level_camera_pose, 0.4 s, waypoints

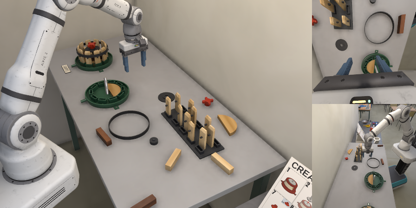R -105 672 1175, 0 100 0, -83 0 -55, 72. Base. Camera 896, -1 60 80, 100 2 0
R474668544500600500417500445072 B500500500

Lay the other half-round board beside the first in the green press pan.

R474669544500600501417500444072 B552501511
